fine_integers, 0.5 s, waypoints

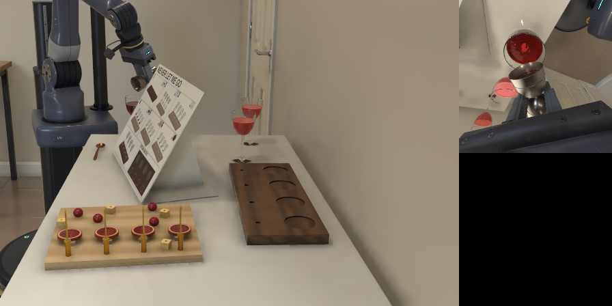R 375 231 1012, -17 36 -92, -90 -45 0, 29. Base. Camera 2107 -201 1348, -88 37 -31, 38 93 3
37536,23053,101244,-24501,15157,5040,2857,0,0,0

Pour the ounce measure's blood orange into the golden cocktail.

36990,23888,99365,-26952,16674,-740,1895,0,1,0
